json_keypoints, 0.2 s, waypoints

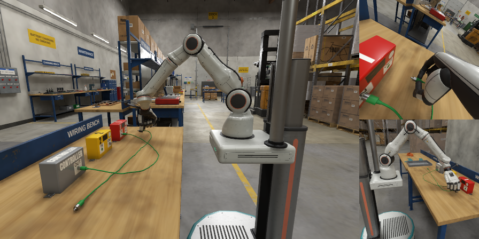R 621 -315 27, 15 -1 -99, -7 -100 0, 0, tips 25 51 154, 27 79 156, 10 64 89, -15 61 80, -31 59 72. Base. Camera 333 902 362, 2 -98 -20, -100 -2 0
{"arm": {"points": [602.6, -313.9, 145.9, 621.6, -304.9, 27.4, 620.2, -324.8, 27.3], "thumb": [24.5, 50.9, 153.6], "index": [27.3, 79.0, 156.1], "middle": [9.6, 64.3, 88.6], "ring": [-14.7, 61.0, 79.9], "little": [-31.3, 59.5, 72.4]}, "base": [0.0, 0.0, 0.000]}

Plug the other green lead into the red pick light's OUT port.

{"arm": {"points": [607.2, -314.3, 145.8, 626.7, -305.4, 27.3, 625.2, -325.3, 27.3], "thumb": [27.6, 73.1, 142.3], "index": [30.1, 58.0, 143.4], "middle": [9.6, 64.4, 88.5], "ring": [-14.9, 60.9, 80.0], "little": [-30.6, 59.1, 72.3]}}
